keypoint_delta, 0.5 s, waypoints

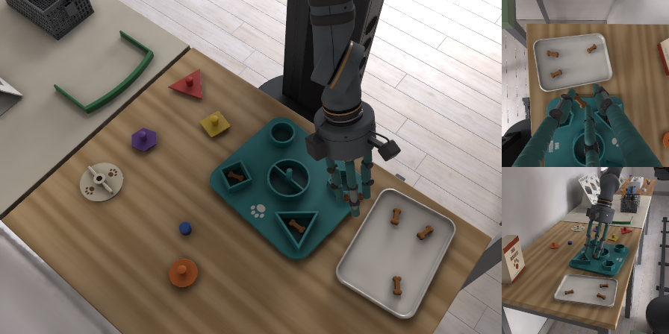R 177 878 399, 20 91 -36, -5 -35 -93, 42. Camera 996, -2 88 47, 100 2 0

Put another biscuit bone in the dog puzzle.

R446497528478497509461536586
